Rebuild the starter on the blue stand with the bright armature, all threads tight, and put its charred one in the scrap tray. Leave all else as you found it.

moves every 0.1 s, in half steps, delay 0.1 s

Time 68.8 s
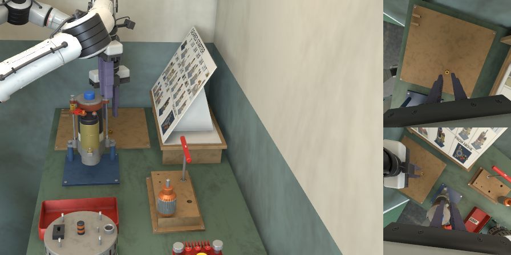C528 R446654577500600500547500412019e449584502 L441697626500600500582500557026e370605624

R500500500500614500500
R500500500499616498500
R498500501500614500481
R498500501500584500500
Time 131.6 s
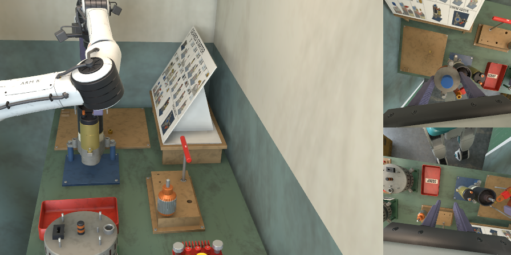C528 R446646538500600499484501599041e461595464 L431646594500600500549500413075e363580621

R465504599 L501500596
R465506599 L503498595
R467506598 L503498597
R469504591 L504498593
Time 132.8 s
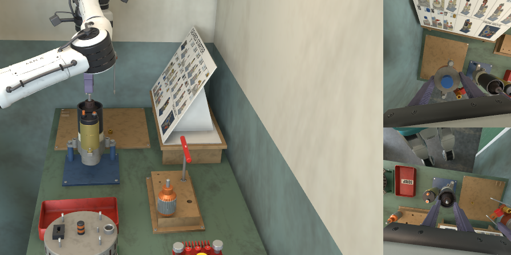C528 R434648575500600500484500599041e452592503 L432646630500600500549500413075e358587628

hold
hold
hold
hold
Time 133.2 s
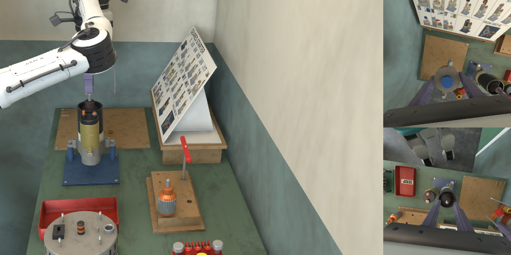C528 R434648575500600500484500599041e452592503 L432646630500600500549500413075e358587628

hold
hold
hold
hold
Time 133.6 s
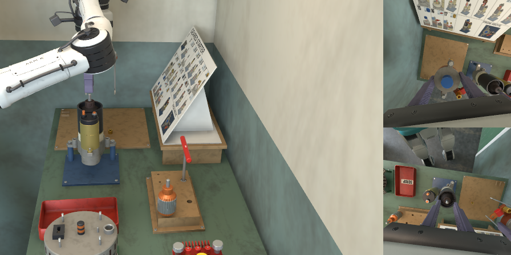C528 R434648575500600500484500599041e452592503 L432646630500600500549500413075e358587628

hold
hold
hold
hold
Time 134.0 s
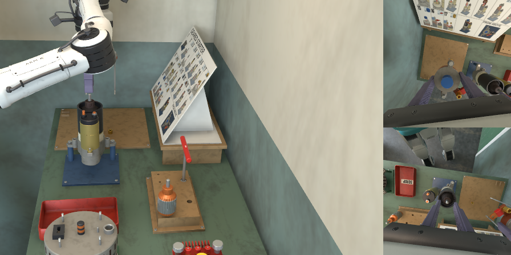C528 R434648575500600500484500599041e452592503 L432646630500600500549500413075e358587628

hold
hold
hold
hold
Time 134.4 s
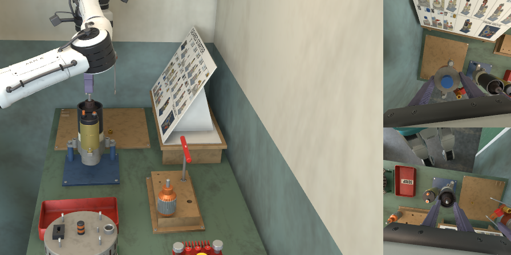C528 R434648575500600500484500599041e452592503 L432646630500600500549500413075e358587628

hold
hold
hold
R500518500
R500536500
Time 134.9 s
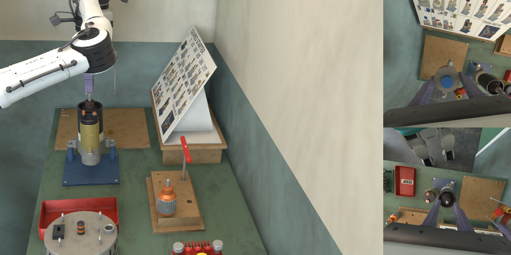C528 R434648575500600500484500599041e452592503 L432646630500600500549500413075e358587628

R500544500
R499544498
R500540500
R500530500
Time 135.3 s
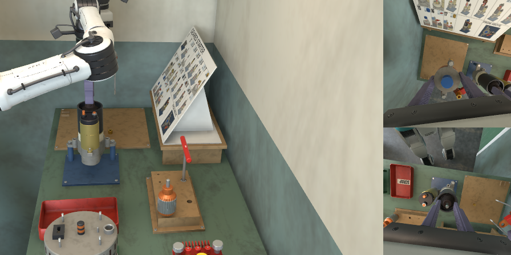C528 R434658575500600500484500599041e453597502 L432646630500600500549500413075e358587628

R498516501
hold
R499500498
R499500498500500500460
hold
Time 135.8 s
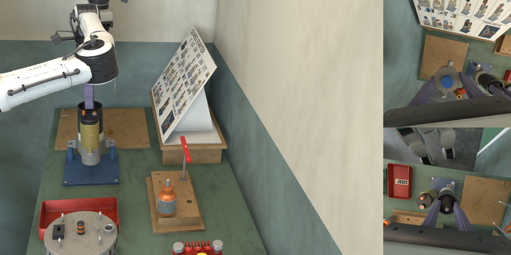C528 R434661575500600500484500599041e454599502 L432646630500600500549500413075e358587628

R500500500
hold
hold
hold
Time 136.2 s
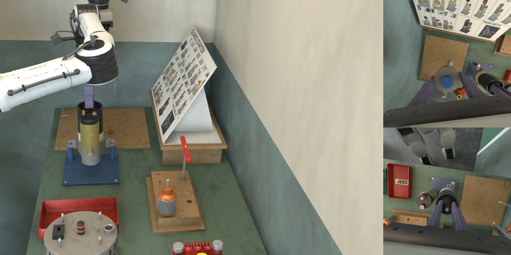C528 R434661575500600500484500599028e454599502 L432646630500600500549500413075e358587628

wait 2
R500476500
R500450500
R500420500e487454501
R499404498
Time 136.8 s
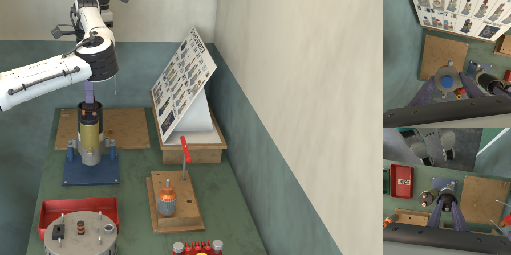C528 R434655575499600500484500599028e453597502 L432646630500600500549500413075e358587628

R498400501
R498404501 L499498498
R500408494e476442494
R497412482e478438483
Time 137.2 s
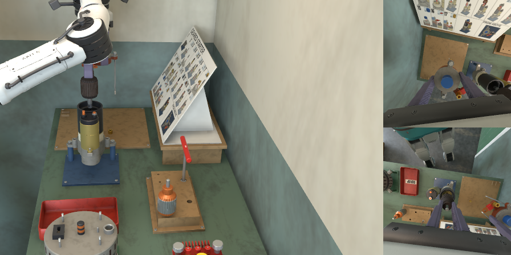C528 R434635574499600500484500599028e450587503 L432646630500600500549500413075e358587628

R497440448e497446448
R496472412e518466414
R497492392500498500500e528488401
R496496390e526500402
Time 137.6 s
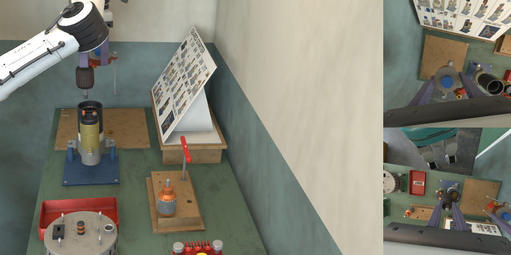C528 R433625561500600501484499599028e449576492 L432647630500600500549500413075e358587628

R494496391e523506403
R494496391e516510404
R494498391e510514404
R495500393498498501500e503516402
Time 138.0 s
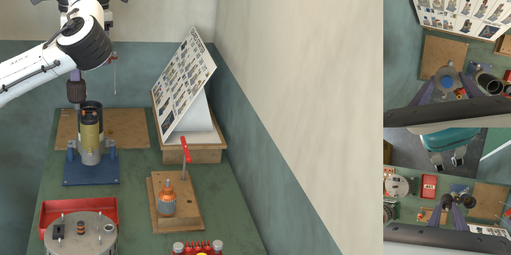C528 R432625537500600501483499599028e454577471 L432646630500600500549500413075e358587628

R495508393
R494520395497498503500
R493540404497500508500
R492560417497500510500
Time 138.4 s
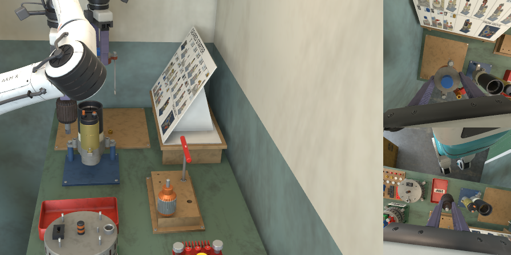C528 R431629514498600500482500598028e454583449 L432646630500600500549500413075e358587628

R493578436496500512500e492558428
R492590458497500514500e492556445
R491596478496500517500e497552465
R493598488496498517500e499546481
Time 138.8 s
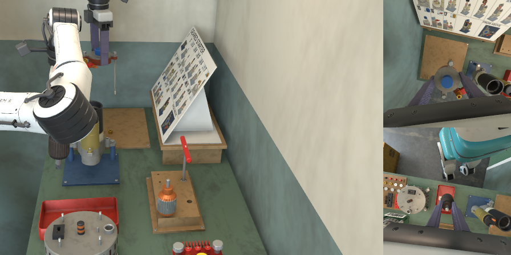C528 R430648502489599499482499598028e453596433 L432646630500600500549500413075e358587628

R493598494495498515500
R493592498497500514500
R493570498498500511500
R497546499499500509500
